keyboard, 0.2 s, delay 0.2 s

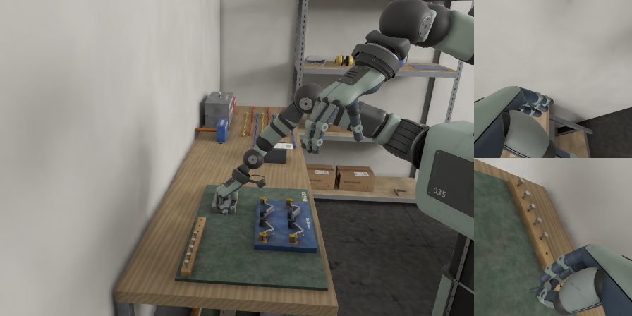R -26 663 1152, -1 100 0, -94 -1 -35, 5, tips 12 30 104, 20 47 105, 5 48 105, -8 35 48. L 156 198 571, 0 100 0, 90 0 43, 81, tips 13 10 103, 18 -89 104, 3 -89 105, -11 -90 102. Base. Camera 1613, 1 38 93, 100 -2 0

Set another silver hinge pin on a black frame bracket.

R> d42 r6 w18 x5 index 0 -1 0 middle 0 -1 -1 ring 0 1 -1
